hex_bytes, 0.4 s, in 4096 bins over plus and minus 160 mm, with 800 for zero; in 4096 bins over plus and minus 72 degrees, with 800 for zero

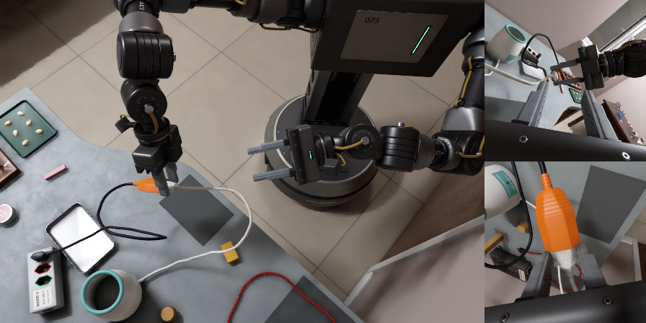R -156 732 283, 10 89 -45, 30 41 86, 33. L 31 662 299, -98 11 -18, -21 -57 80, 44. Camera 925, 0 91 42, 100 -1 0

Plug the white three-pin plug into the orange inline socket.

A5C8477BE6E386954EFFF8017F77FE800800800997
